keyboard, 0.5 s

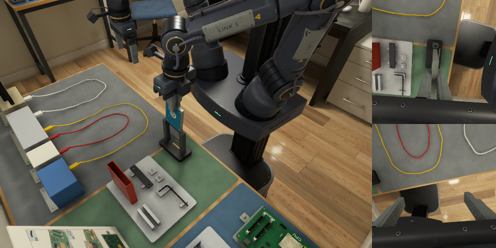R -211 462 793, 0 100 0, -57 0 82, 110. L -37 488 538, -6 100 7, 72 0 69, 9. Base. Camera 699, -1 72 69, 100 1 0

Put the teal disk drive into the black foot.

L> a7 f10 w7 k3 l3 x9
